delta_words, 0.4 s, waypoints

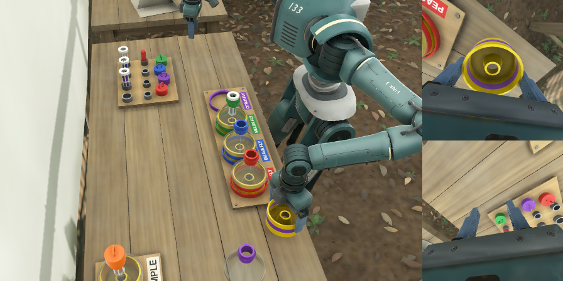R -65 873 1445, -1 100 0, -18 0 -98, 53. L 200 961 681, 0 100 -1, 50 0 -86, 99. Base. Camera 1053, 0 71 70, 100 0 0

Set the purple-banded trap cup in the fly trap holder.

R right 0 tipaway 0 L left 51 up 109 away 88 ccw 1 close 3 B500500500
